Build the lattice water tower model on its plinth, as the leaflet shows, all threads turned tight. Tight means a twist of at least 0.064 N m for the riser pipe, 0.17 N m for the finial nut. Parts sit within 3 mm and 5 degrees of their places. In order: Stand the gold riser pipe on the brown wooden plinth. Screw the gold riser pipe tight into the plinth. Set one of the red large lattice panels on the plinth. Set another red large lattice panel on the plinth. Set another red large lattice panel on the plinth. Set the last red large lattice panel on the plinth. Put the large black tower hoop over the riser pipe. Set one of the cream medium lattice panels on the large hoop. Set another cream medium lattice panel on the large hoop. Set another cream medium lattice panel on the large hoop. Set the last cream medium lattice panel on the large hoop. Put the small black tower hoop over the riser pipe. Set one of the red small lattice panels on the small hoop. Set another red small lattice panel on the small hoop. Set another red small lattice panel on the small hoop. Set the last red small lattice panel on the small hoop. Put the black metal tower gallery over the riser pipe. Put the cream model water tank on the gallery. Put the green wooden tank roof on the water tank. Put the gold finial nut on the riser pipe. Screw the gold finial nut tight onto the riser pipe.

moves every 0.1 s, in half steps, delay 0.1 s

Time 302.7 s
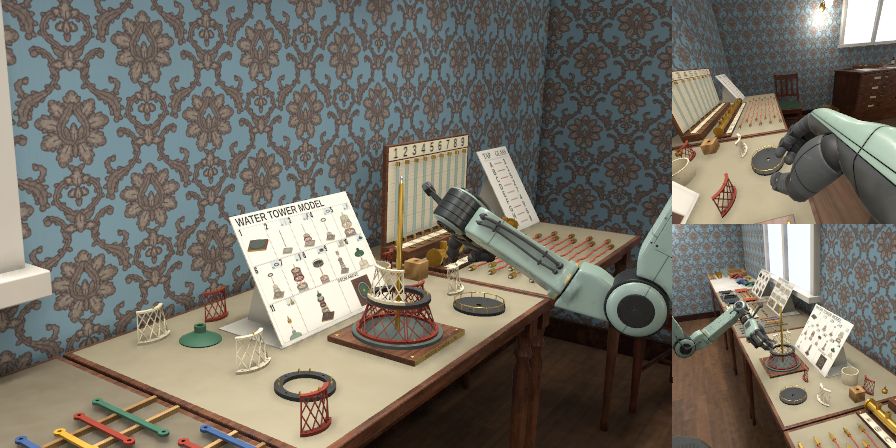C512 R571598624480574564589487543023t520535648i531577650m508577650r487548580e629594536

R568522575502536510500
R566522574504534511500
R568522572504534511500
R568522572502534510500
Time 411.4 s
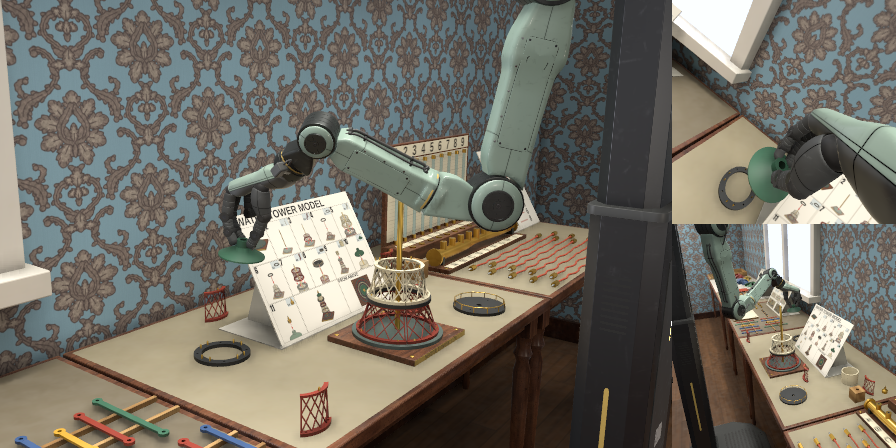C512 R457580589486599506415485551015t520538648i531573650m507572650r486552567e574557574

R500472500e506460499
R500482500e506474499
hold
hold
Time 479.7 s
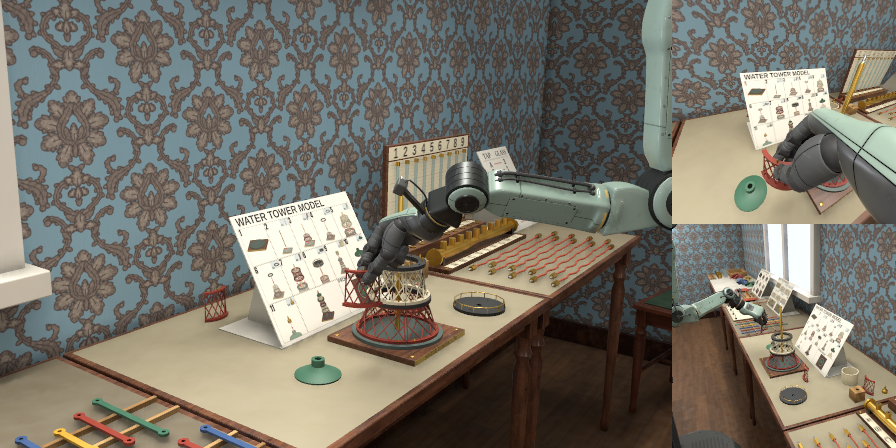C512 R518592573448585495487498599000t519547648i530563650m508563650r486552568e641550543

R522472562503538500500
R521472560504538501500
R519472559506536499500
R519472556504536498500
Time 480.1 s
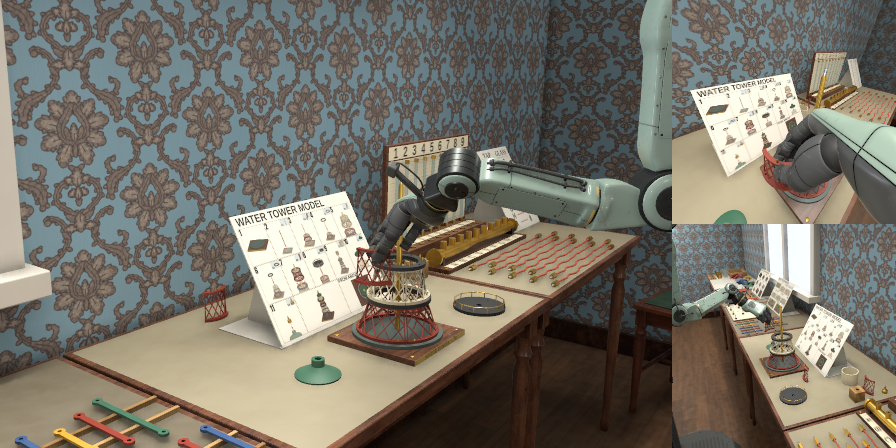C512 R523587586448585509511496599000t519546648i530563650m508563649r486552568e637551543

R519472553503538500500
R515474548503536500500
R511476540503530500500
R507482526501524498500
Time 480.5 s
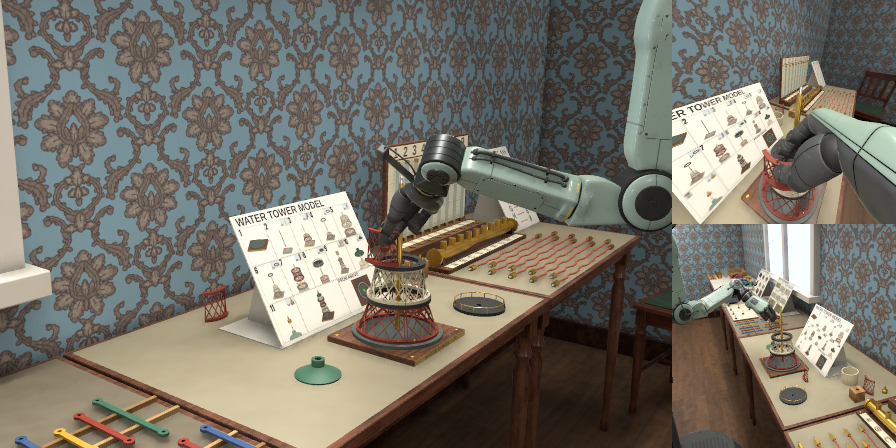C512 R528580600453584527541494591000t519546648i530563650m508563649r486552568e630551544

R505490517501518498500
R506504512500512500500
R508516512
R507512508
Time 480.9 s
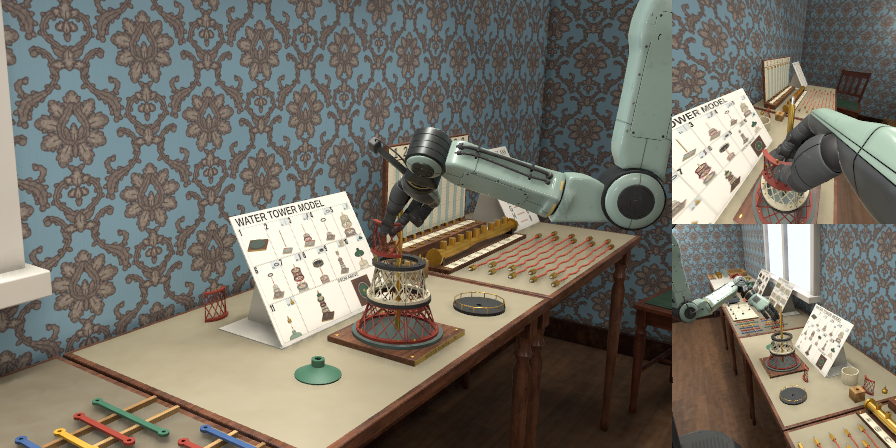C512 R529578605457584533553494584000t519546648i530563650m508563649r486552568e624551545

hold
R500500500
hold
Rt504517494m500494497
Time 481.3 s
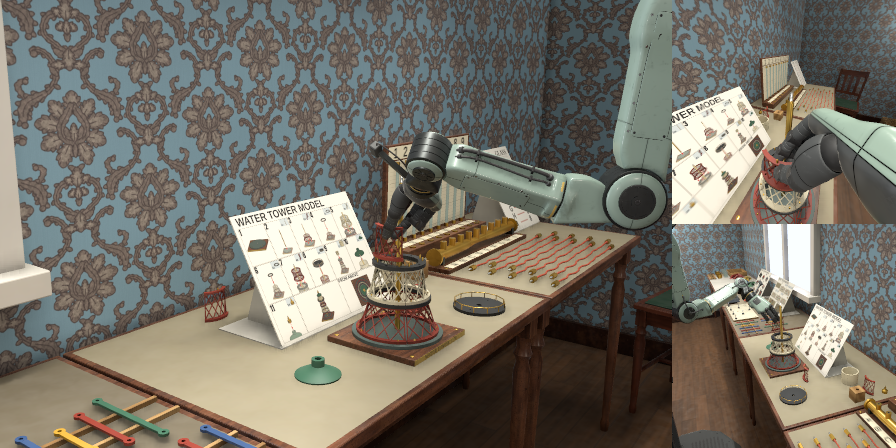C512 R530580606457584533554494584000t519546648i530563650m508563649r486552568e625551545

hold
R502500507
R505504517500498497500
R505504517
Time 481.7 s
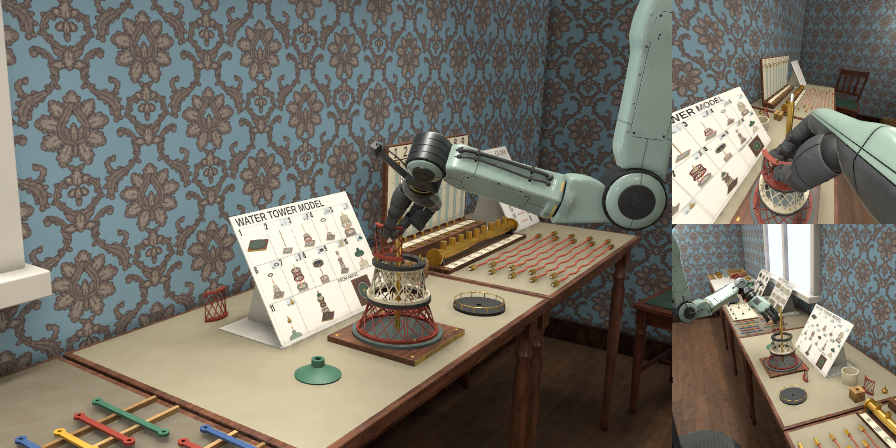C512 R530580607458584533554494584000t519547648i530563650m508563649r486552568e625551545

R504502508
hold
hold
hold
hold
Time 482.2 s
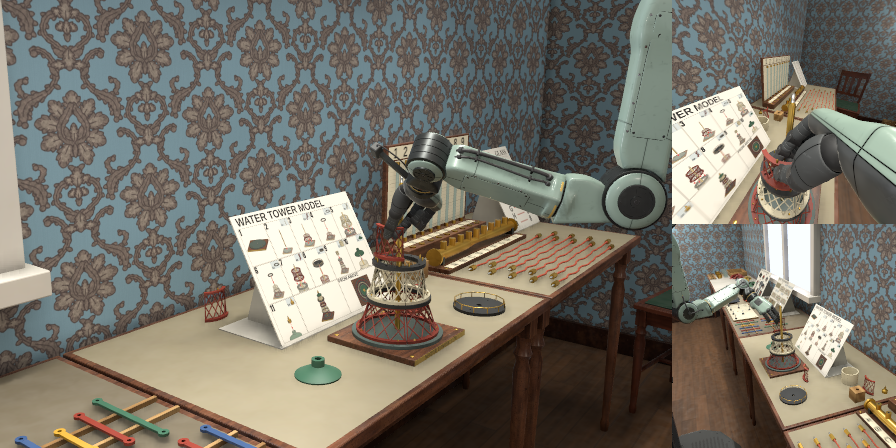C512 R531581608458585533553493585000t519547648i530563650m508563649r486552568e625551545

R500502500500502500500
R500504500498504499500
R498506499
R500510500
R500512500
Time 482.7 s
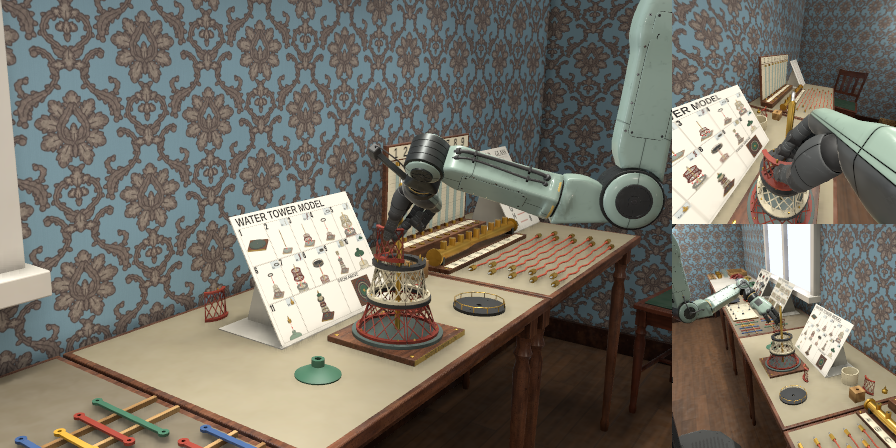C512 R531582608459585533554493584000t519547648i530563650m508563649r486552568e624551545

R500512500
R500508500
R500502500
hold
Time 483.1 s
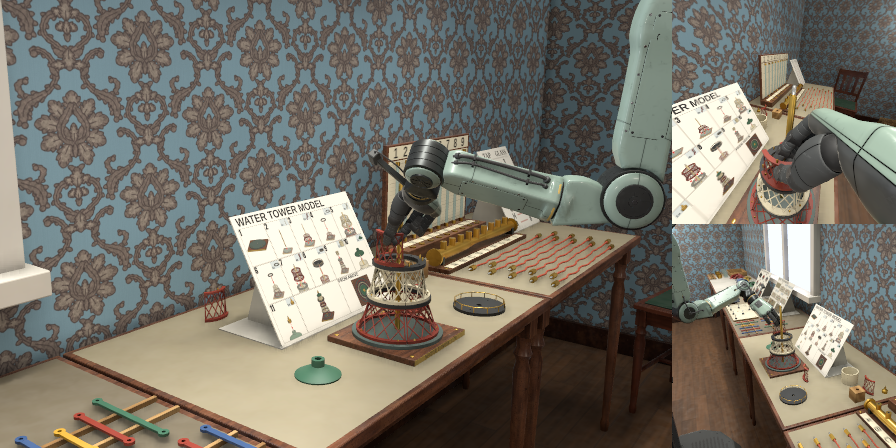C512 R531584608459585533554493584000t520547648i530563650m508563649r486552568e624551545

hold
Rt502509497i499495498m499497498
Rt500499500i500499500m500499500
Ri500501500m500501500
hold
Rt501500500i500501500m500501500
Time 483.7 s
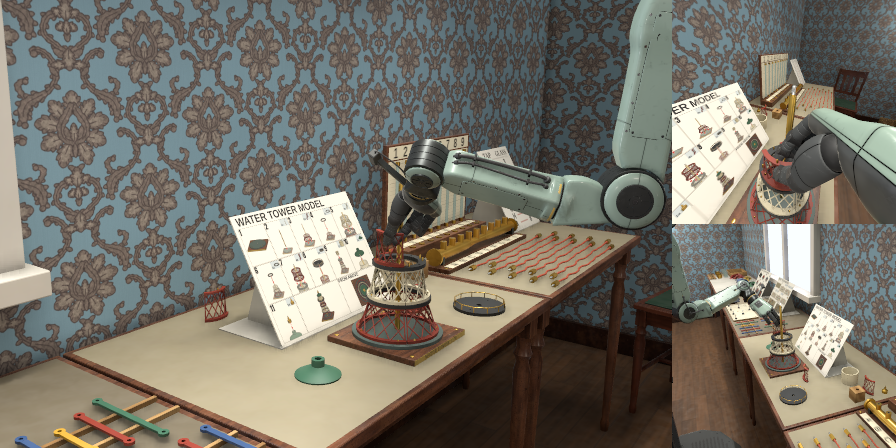C512 R531584608459585533554494584000t519545649i530564650m508564650r486552568e624551545

Rt500499500i500501500m500501500
Rt500495500i500505500m500505500r500500501
Rt500493500i500508500m500509500r500498505
Rt500496500i500506500m500507500r500497508
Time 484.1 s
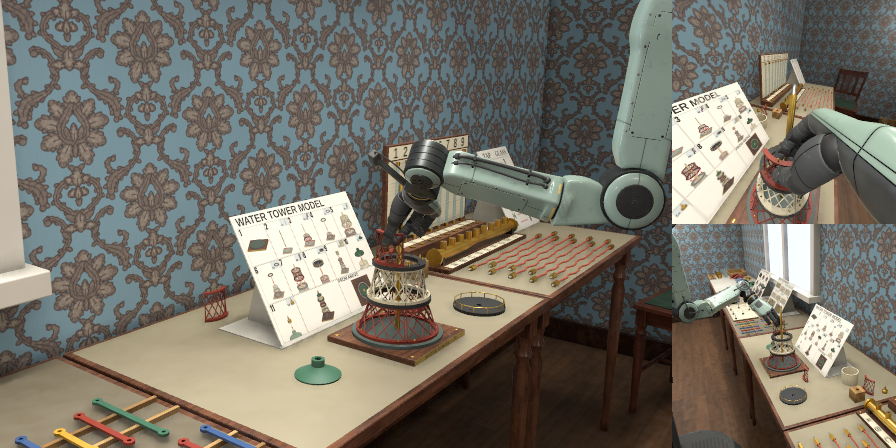C512 R531584608459585533554493584007t519542649i530568650m508568650r486552568e624551545

Rt500499500m500503500r500497508
Rt500501500r500499506
Rr500500504
hold
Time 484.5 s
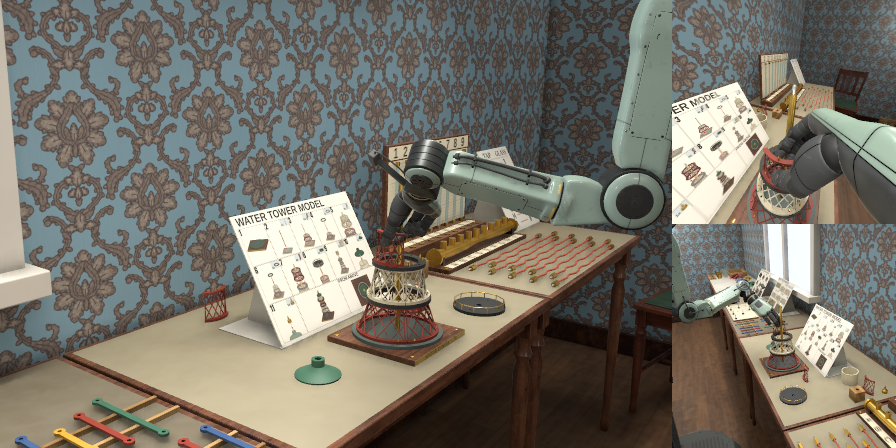C512 R531584608459585533554494584014t519539649i530572650m508573650r487549578e624551545

hold
R500500497i501500500
hold
R500500500
hold
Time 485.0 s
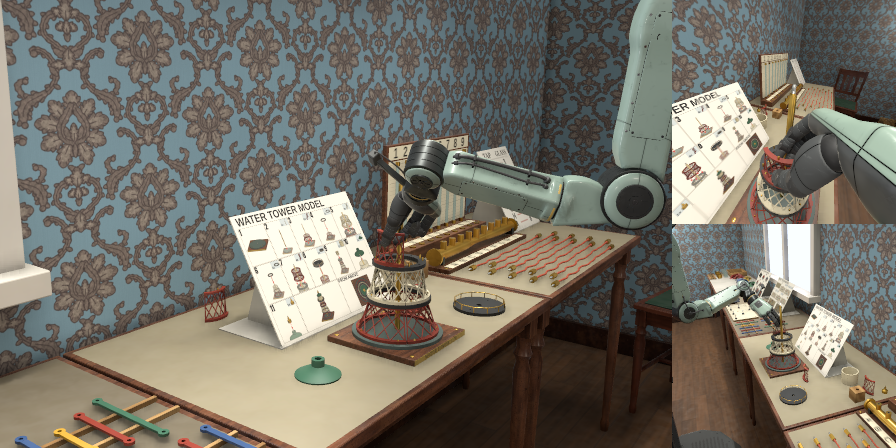C512 R531584608459585533554493584014t519540649i531572650m508573650r487549579e624551545

hold
R502492501504500501500t500496500i500504500m500503500
R502484501510502500500t500495500i500505500m500505500
R501482498511502499500
R501480498511502499500
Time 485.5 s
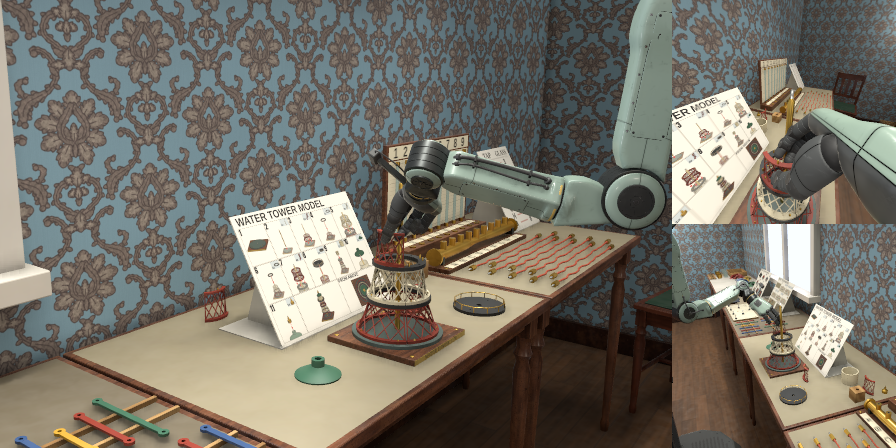C512 R531582608459583537555490583021t519536649i531576650m508576650r487549579e625551545

R498476499516504500500
R500474497517504498500
R503478493513504500500
R513484487507508501500
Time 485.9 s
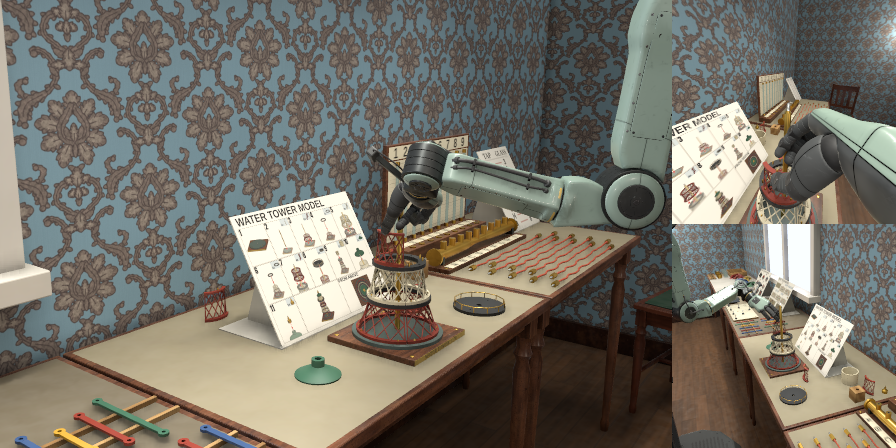C512 R531576608461579547557480580023t519535648i531577650m508578650r487549579e624551545

R533490481503514500500
R553492476499522502500
R568500488495528503500
R577508510492534504500
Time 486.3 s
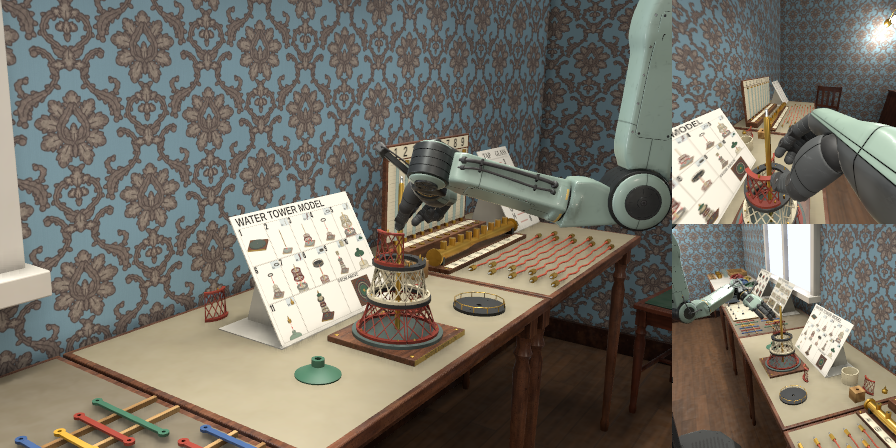C512 R540574604467578553567480571023t519535649i531577650m508578650r487549579e626551544

R578516534491536505500
R572520550489536507500
R570520564488536506500
R566520574488536506500
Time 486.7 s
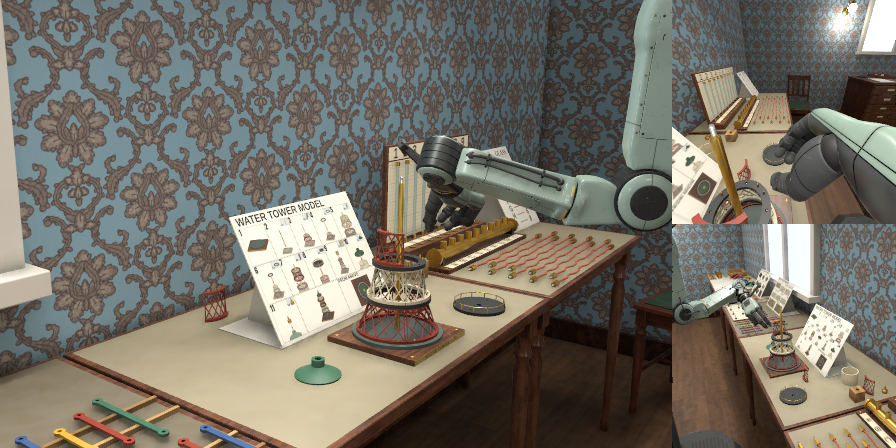C512 R557578612477581555584488552023t519535649i531577650m508578650r487549579e630551544

R563522581488536506500
R559522586488536506500
R555520591488536506500
R556518594487536507500
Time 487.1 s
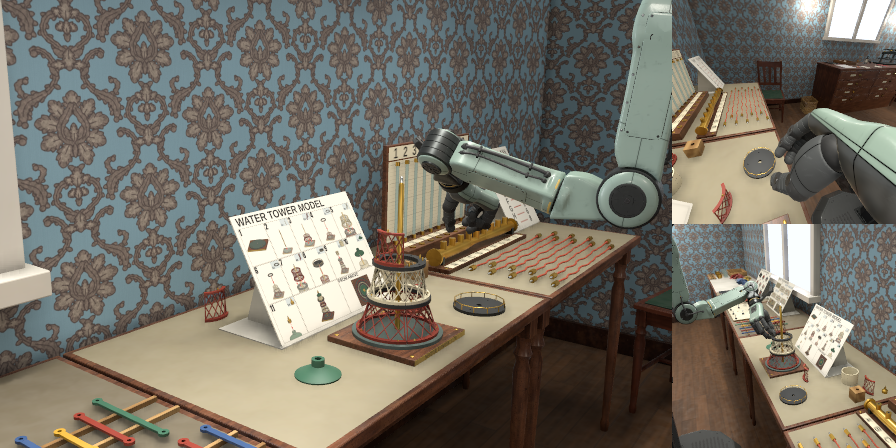C512 R572582630487585551596497529023t519535649i531577650m508578650r487549579e626551547

R554516595487536507500
R553514597488534506500
R553512597488534506500
R552510598489536507500
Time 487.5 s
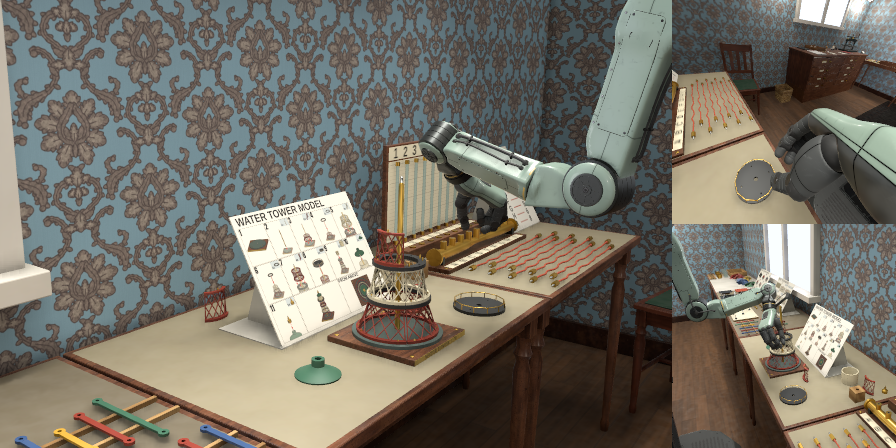C512 R584586651495590544600504502023t519535649i531577650m508578650r487549579e617549558

R552506598489536507500
R550504597488536506500
R550502591488534506500
R546500586491534505500
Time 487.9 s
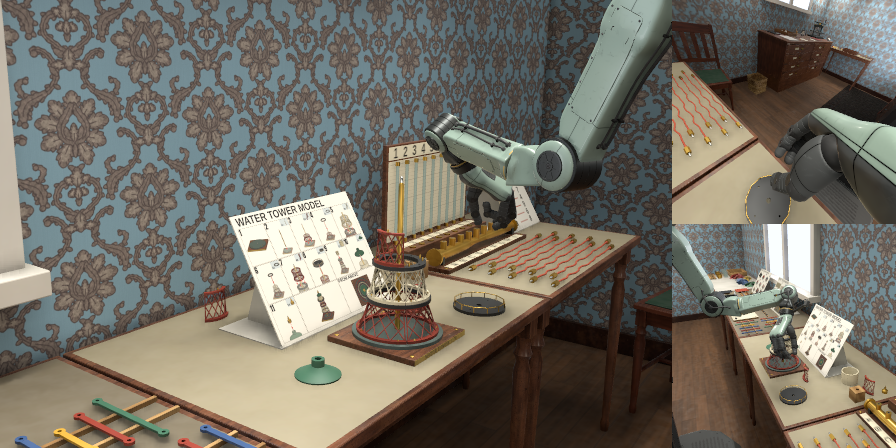C512 R596588672502593536596508474023t519535649i531577650m508578650r487549579e609542579

R541496577491532505500
R534494563491530505500
R525494543493524505500
R514494524496518502500
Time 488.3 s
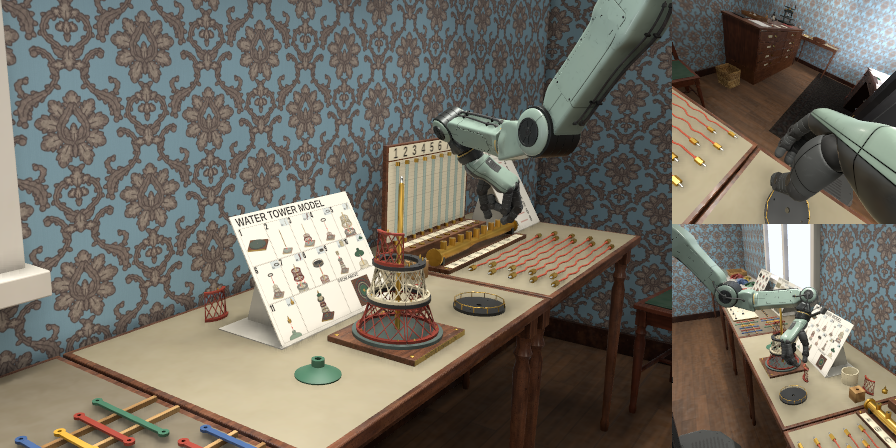C512 R604588687506596528587509451024t519535649i531577650m508578650r487549579e606529602

R507496508497510500500
hold
hold
hold
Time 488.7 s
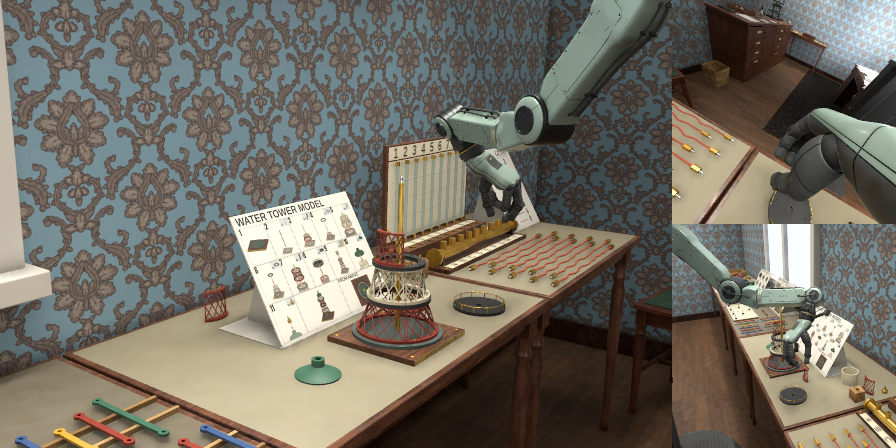C512 R606587689507596526584509446023t519535649i531577650m508578650r487549579e605523608

hold
B504500500
B512500500
B522500500
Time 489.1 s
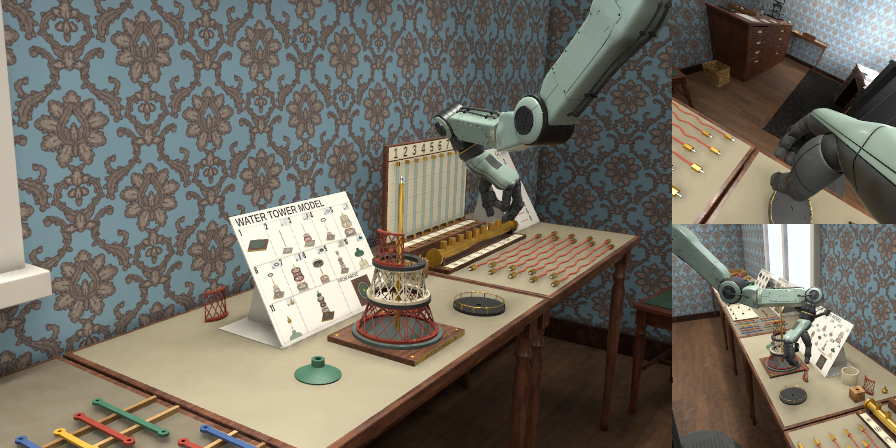C512 R605587689507596526584509446023t519535649i531577650m508578650r487549579e605524608

B531500500
B539500501
B546500501
R499500502 B552500501
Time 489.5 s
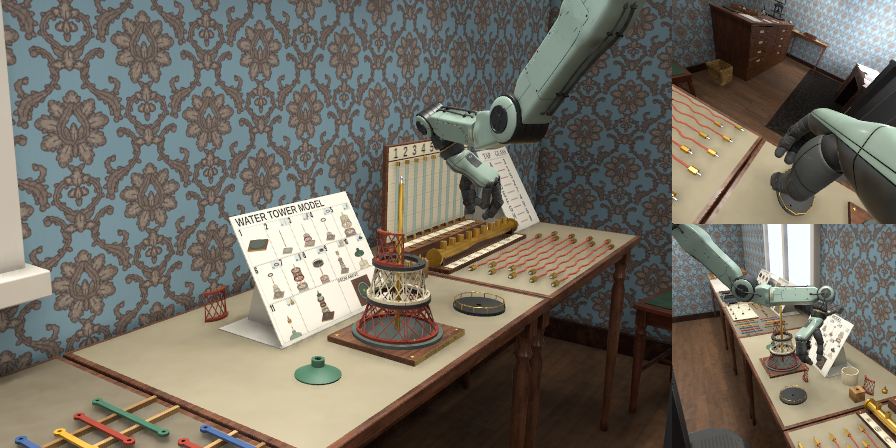C512 R592588699507596526584509446023t519535649i531577650m508578650r487549579e595524616

B555500500
B558500500
B559500501
B558500501
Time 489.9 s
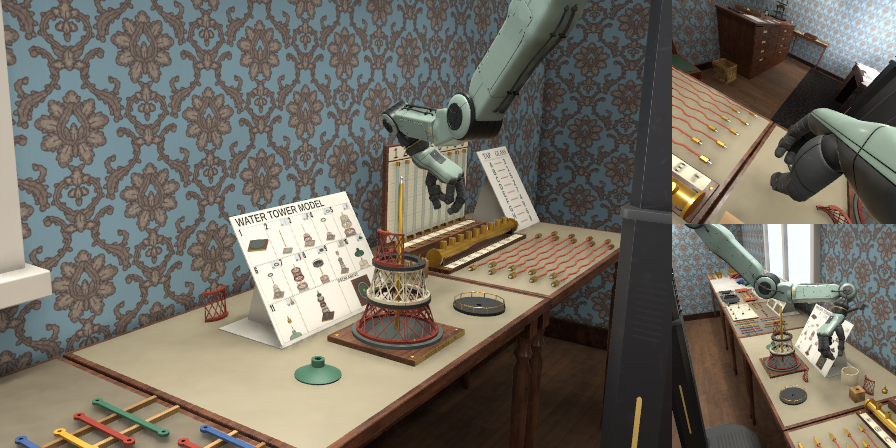C512 R572587714507596526584509446023t519535649i531577650m508578650r487549579e575524630

B556500501
B553500500
B547500500
B540500500
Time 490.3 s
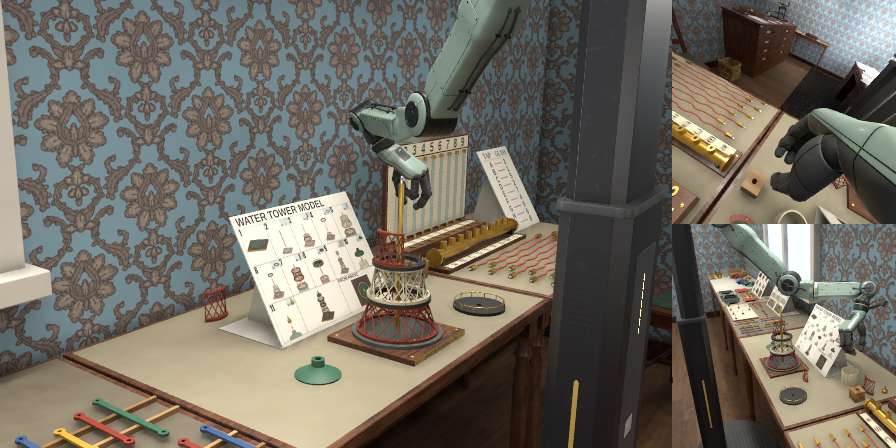C512 R552588728507596526584508446024t519535649i531577650m508578650r487549579e554523645

B533500501
B525500501
B516500500
hold
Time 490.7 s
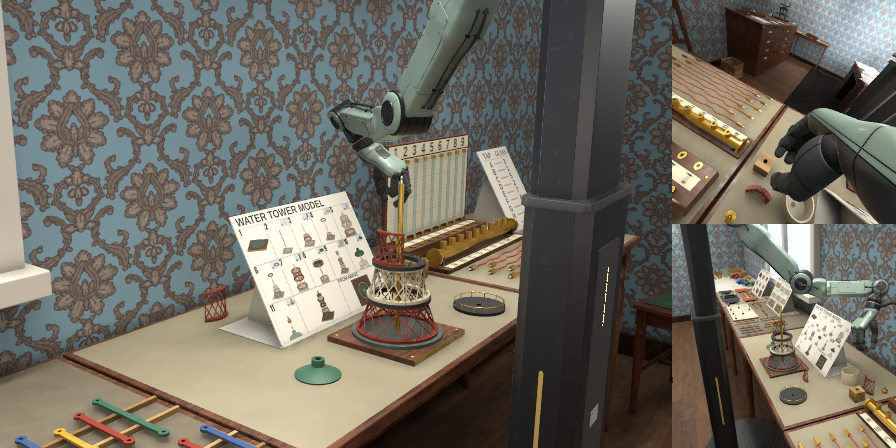C512 R541588736507596526584508446024t519535649i531577650m508578650r487549579e542523654

hold
hold
hold
hold
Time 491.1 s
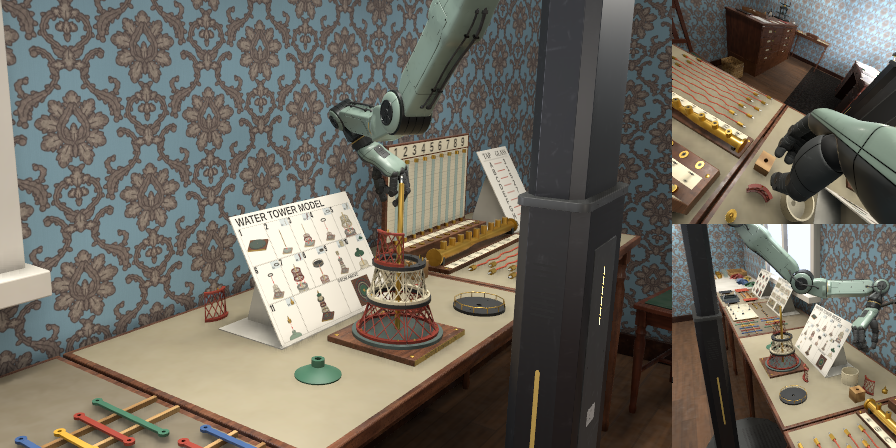C512 R541587736507596526584509446023t519535649i531577650m508578650r487549579e541523655

hold
R500504500
R501514498e500514500
R501528498e500532500
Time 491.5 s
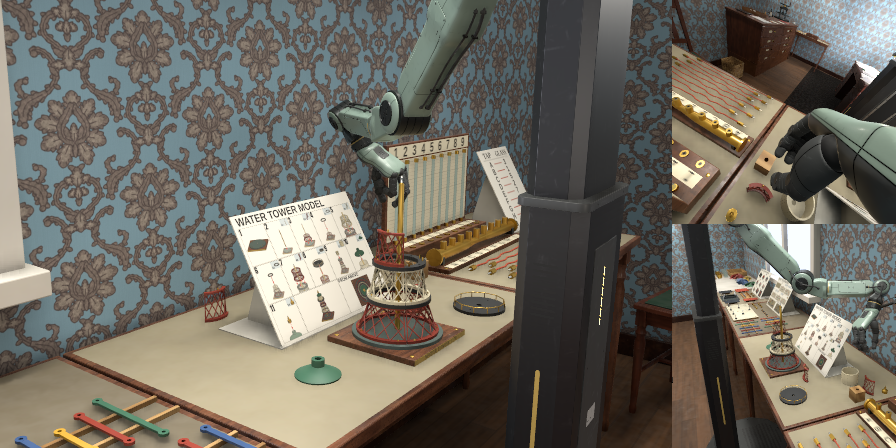C512 R541588736507596526584509446023t519535649i531577650m508578650r487549579e541524655

R500542500e500542500
R499552502e499542502
R499550502e499540502
R500542500e500540500
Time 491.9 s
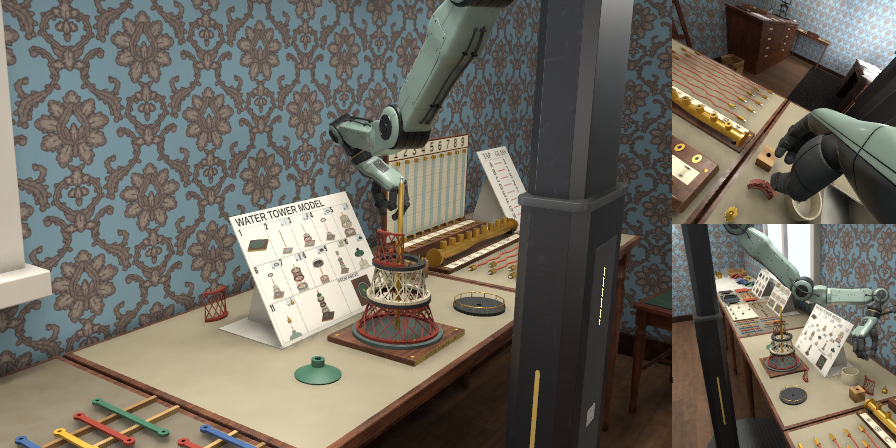C512 R541599736507596526584508446024t519535649i531577650m508578650r487549579e541532655

R501538498e500540500
R501538498e501540498
R500538500e500540500
R500536500e500540500
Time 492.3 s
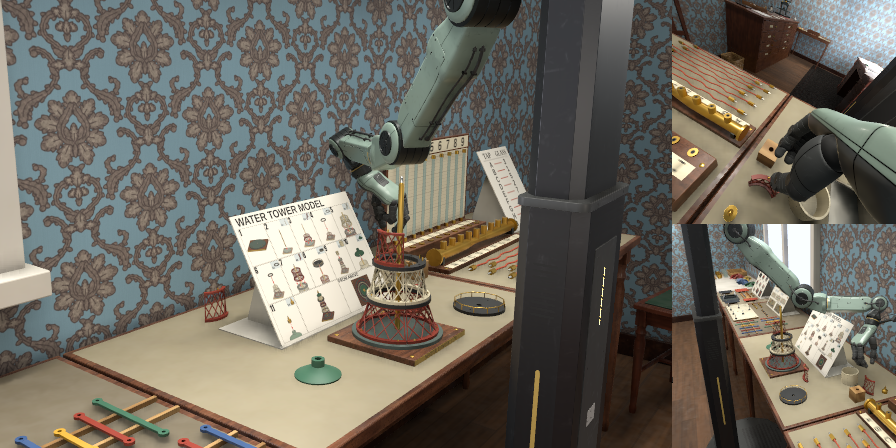C512 R541606736507596526584509446023t519535649i531577650m508578650r487549579e541540655

R500528500e501540498
R500516500e501530498
hold
hold
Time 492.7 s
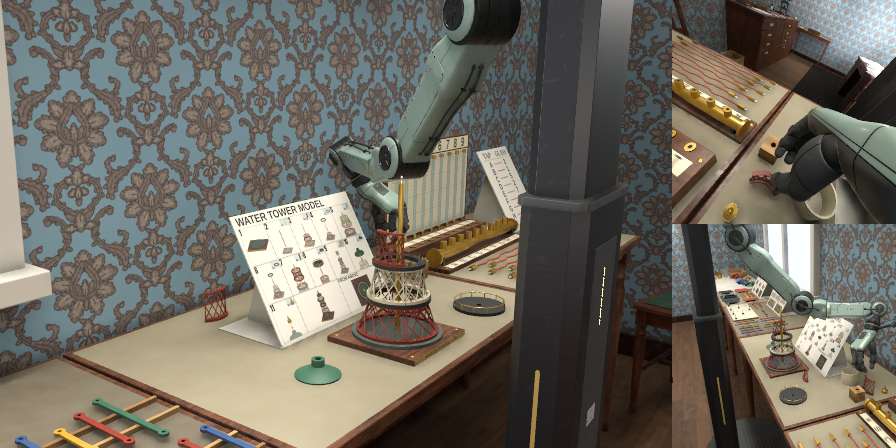C512 R541613736507596526584509446024t519535649i531577650m508578650r487549579e541549655

hold
hold
R502516501
R503532503
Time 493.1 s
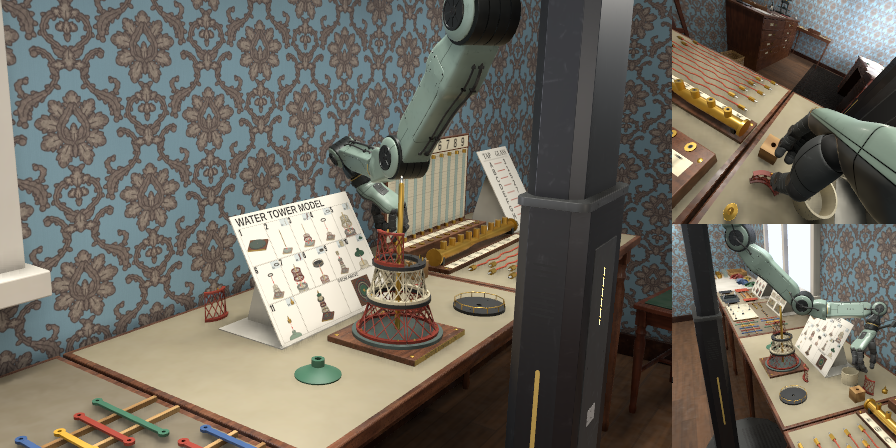C512 R541613737507596526584509446023t519535649i531577650m508578650r487549579e541549655

R505534504
R503530503500502500500
R502518501
hold
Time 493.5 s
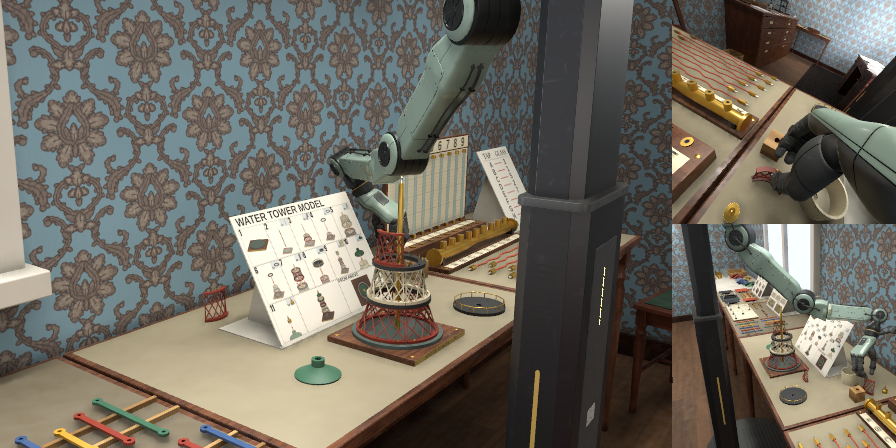C512 R541620737507596526584508446024t519535649i531577650m508578650r487549579e541547657

hold
hold
hold
R502516501
R502532501
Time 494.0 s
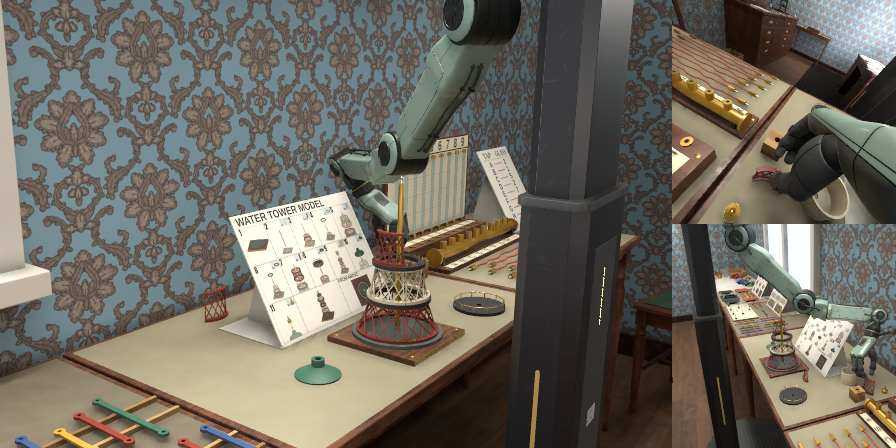C512 R542620737507596526584509446023t519535649i531577650m508578650r487549579e541547657

R502536501502498501500
R499532502
R500518500
R500504500
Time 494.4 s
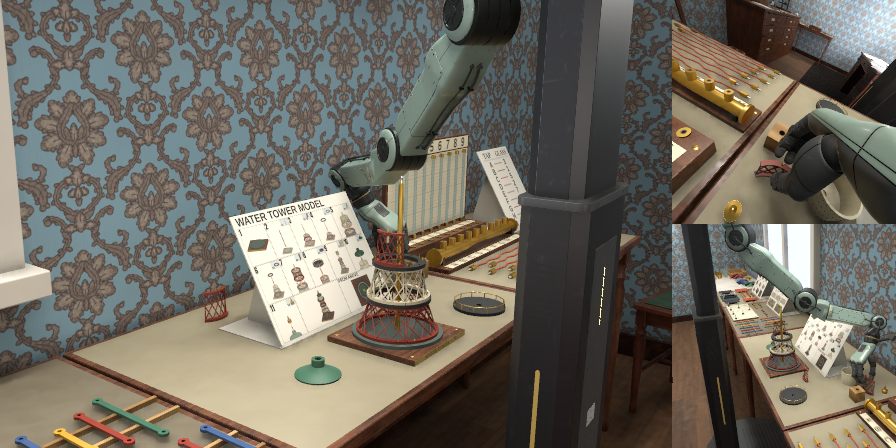C512 R542628737507596527584509446024t519535649i531577650m508578650r487549579e540545659

hold
hold
Rt500502500i500497500m500498500
Rt500505500i500494500m500495500
hold
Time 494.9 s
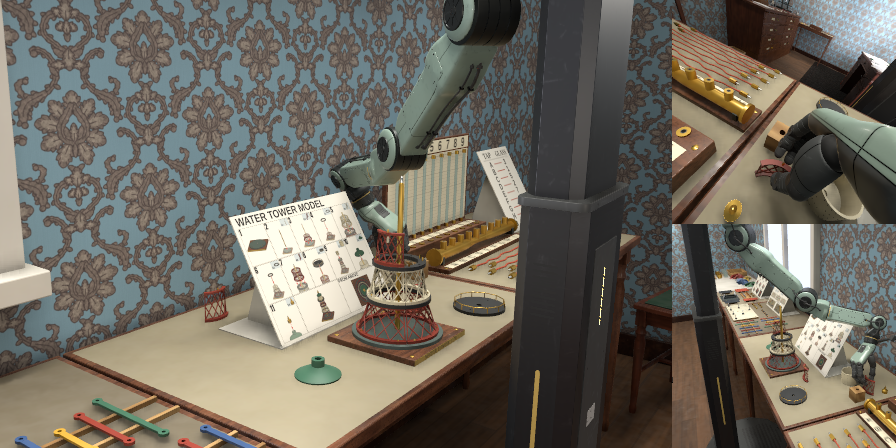C512 R542628738506596527584509446021t519536649i531576650m508577650r487549579e540544659

Rt500504500i500494500m500495500
Rt500504500i500494500m500495500
Rt500504500i500494500m500495500
Rt500504500i499493500m500495500
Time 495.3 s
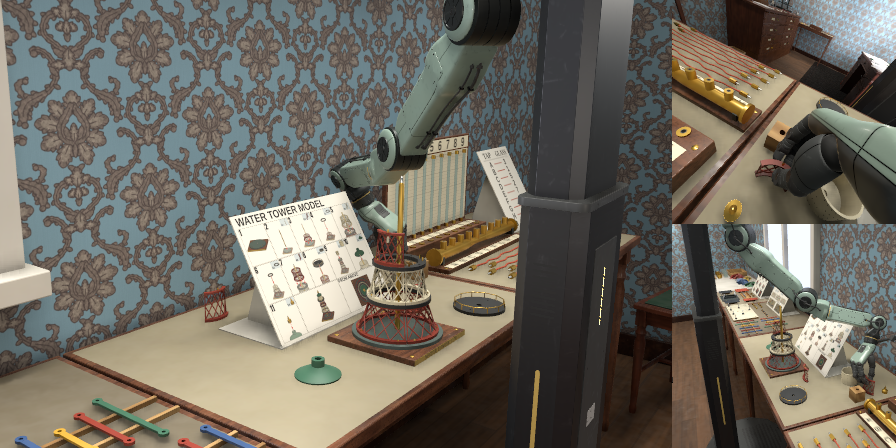C512 R542628738506596527584509446008t520541649i531568650m508570650r487549579e540544659

Rt500504500m500495500
Rt500504500m500495500
Rt500504500i500498499m500496500
Rt500505498i499495498m499498498
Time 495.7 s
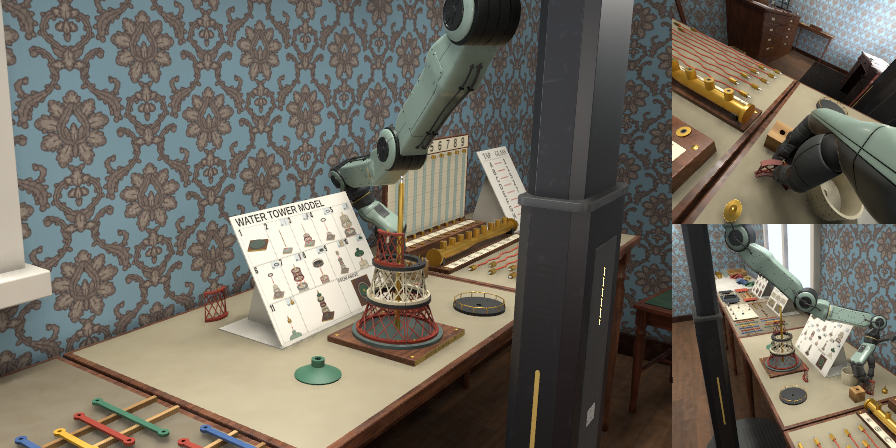C512 R542628738506596527584509446000t519545649i530563651m508564650r487549579e540544659

Rt501511496i499492497m499496497r500500497
Rt502517493i498490496m499493495
Rm500493497r500500496
R500496500r500500497
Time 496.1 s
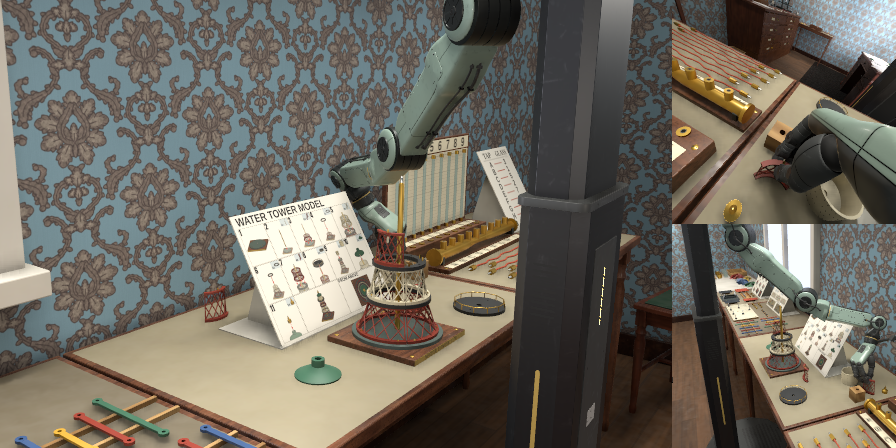C512 R542628738506596527584509446000t519547648i531561650m508563649r487549577e540544659

R498482499t503515495r500500497
R500468497r500500497
R500464497
R500466497r500501497
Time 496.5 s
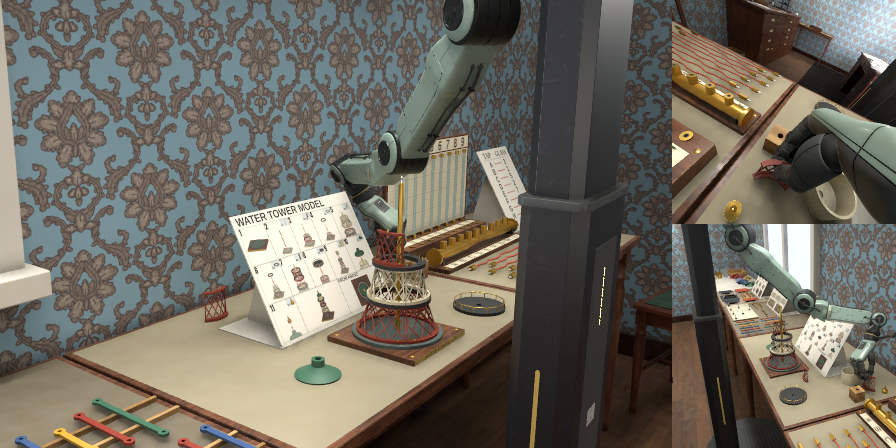C512 R542624737506596527584510447000t519547648i531560649m509563649r487549573e541546658

R498480499
R500494500r500501497
hold
Rr500501498
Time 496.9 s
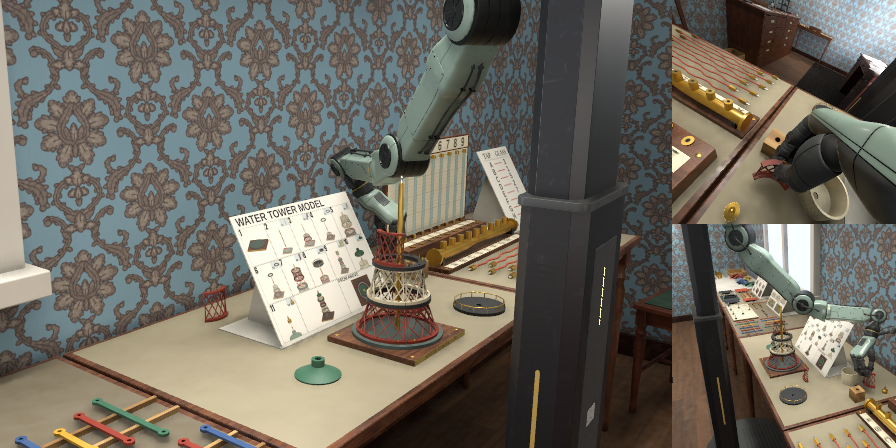C512 R542620737506596527584509447000t519547648i531560649m509563649r487550570e541548656

R501498498
R500490500500494500500
R502480501500486500500
R503464503498480499500
R505450504498474499500
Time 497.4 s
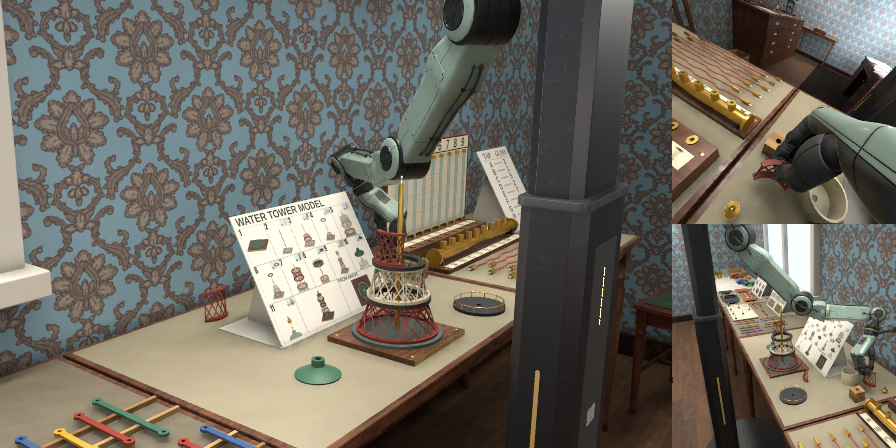C512 R542618737505596527586509449000t519547648i531560649m509563649r486551568e542550654

R505442507500468500500
R507440508500466500500
R508442509498464499500t504516494r500501499
R507448508498464499500
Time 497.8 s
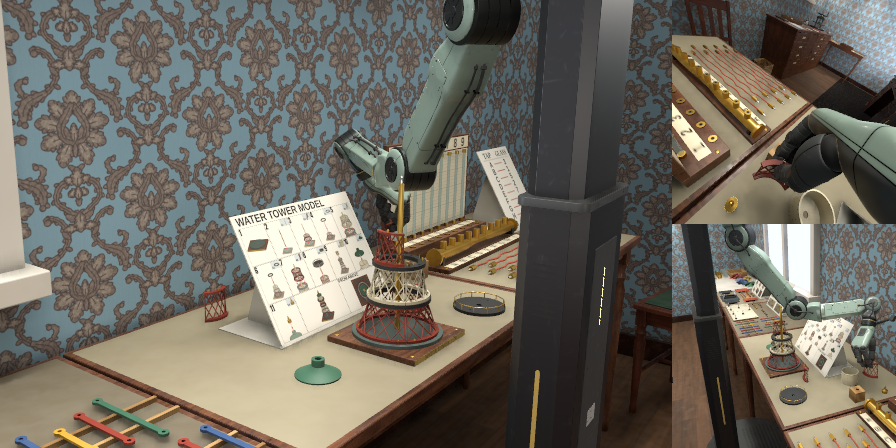C512 R543605739499596527596509472000t519547648i531560649m509563649r486551568e544555648

R507450508500464500500
R505452507500464500500
R505452507500464500500
R505452507498466499500
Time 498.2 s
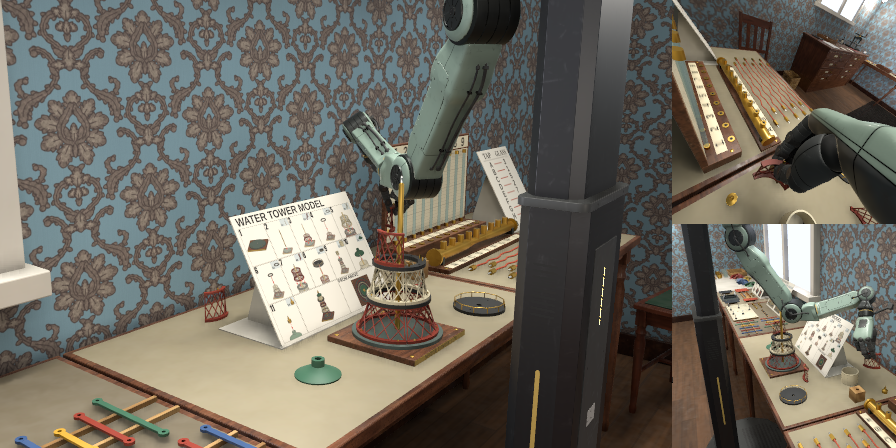C512 R544594740491597524600509500000t519547648i531560649m509563649r486552567e547558644

R507452508498466499500
R505452509500464500500
R505452509500464500500
R507450508500464500500
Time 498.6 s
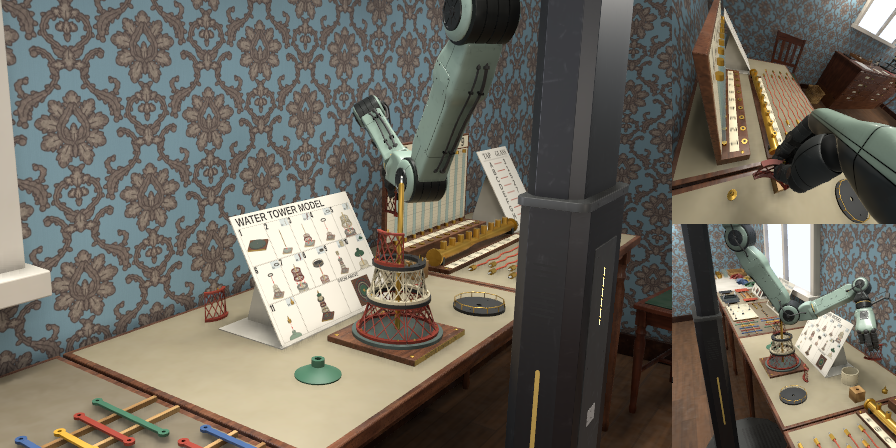C512 R545583742486597520596509527000t519547648i531560649m509563649r486552567e550560643

R507446508500466500500
R505444509498466499500
R507438511498464499500
R508434512500464500500
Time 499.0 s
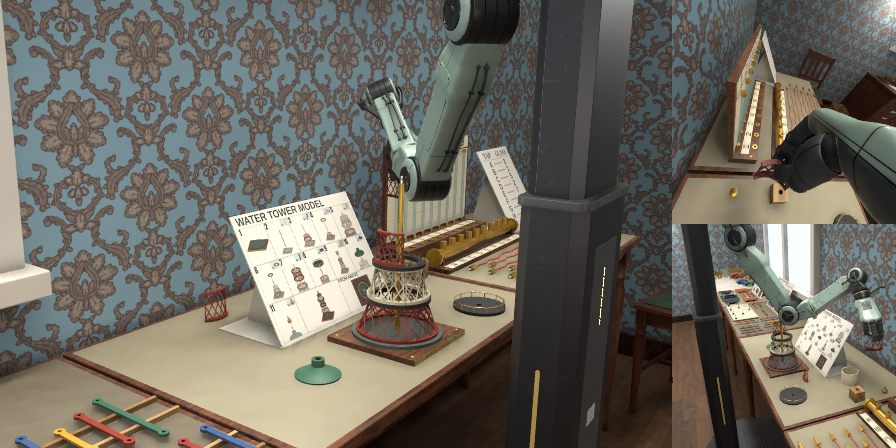C512 R546571744481597514585508552000t519547648i531560649m509563649r486552567e552559645

R510434510499466502500
R507440508499470502500
R505456507500478500500
R505472504500484500500
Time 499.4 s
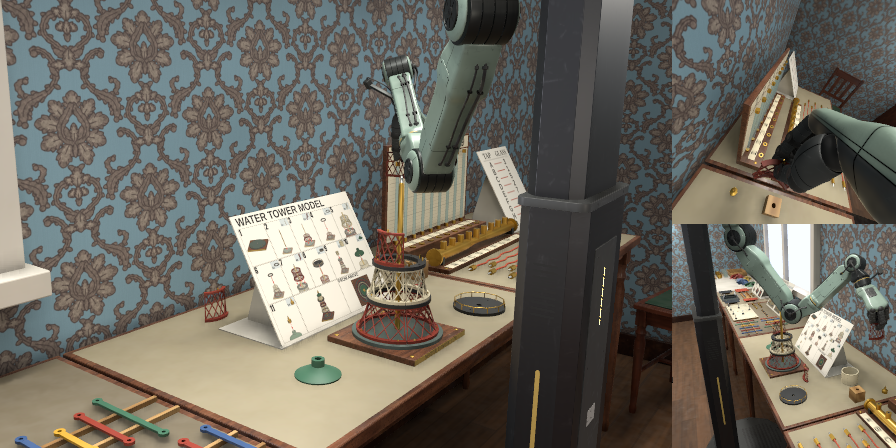C512 R547557746478597508568509573000t519547648i531560649m509563649r486552567e555555651

R502486501500490500500
hold
hold
R500500500
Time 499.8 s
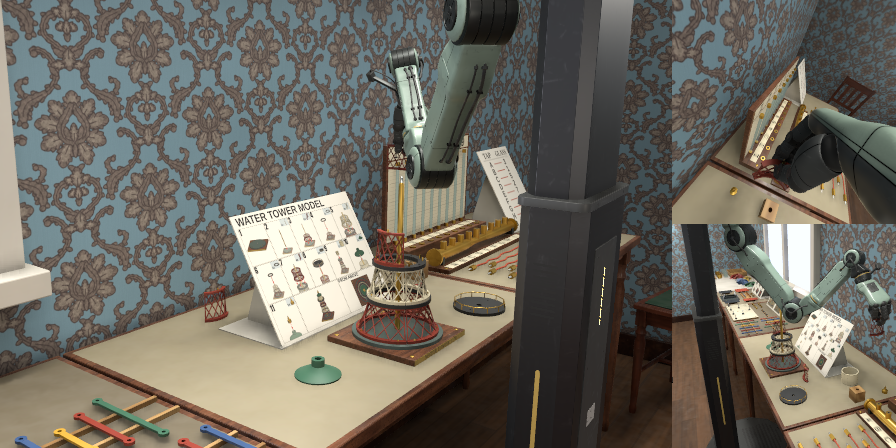C512 R548554746478597507562509578000t519547648i531560649m509563649r486552567e556554653

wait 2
B498500500
B492500500
Rt505516494m499493496 B483500500
B474500500
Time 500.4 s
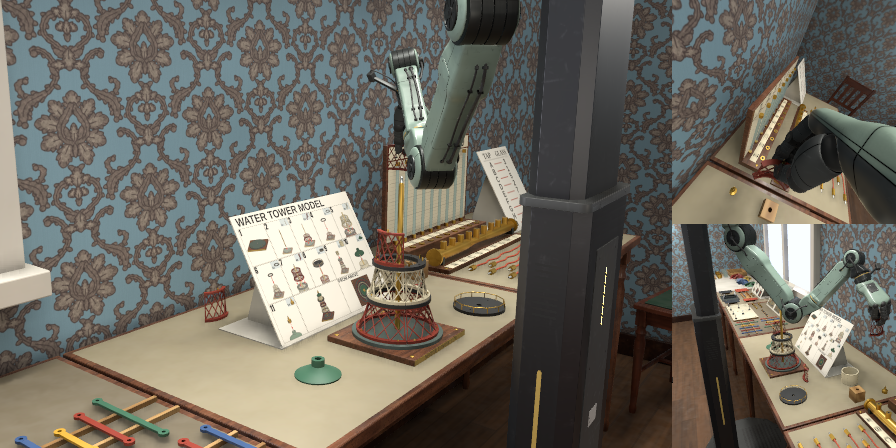C512 R549554746478597506562509578000t519547648i531560649m509563649r486552567e557554652

B466500500
B459500500
B453500501
B448500501
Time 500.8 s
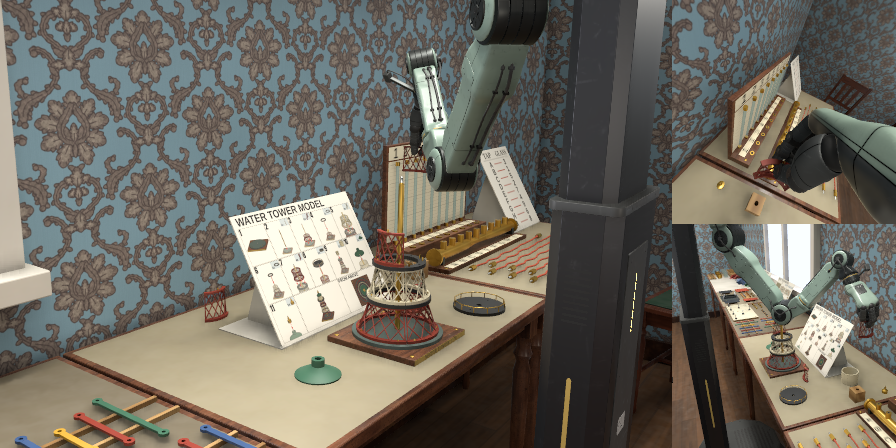C512 R561554737478597506562509578000t520547648i531561650m509563649r486552567e569554644

B444500500
B441500500
B440500501
B440500501
